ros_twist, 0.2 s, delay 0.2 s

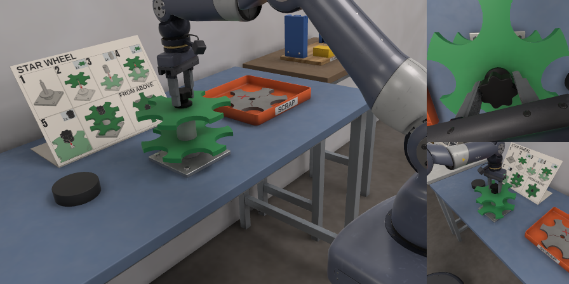R 661 122 173, 0 0 -100, -40 91 0, 51. Base. Camera -202 621 519, 75 -50 -43, -59 -80 -9

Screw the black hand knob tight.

twist: {linear: {x: 0.004, y: -0.003, z: 0.000}, angular: {x: 0.00, y: 0.00, z: -0.02}}
gripper: {position: 0.063}
cmd_vel: {linear: {x: 0.000, y: 0.000}, angular: {z: 0.00}}
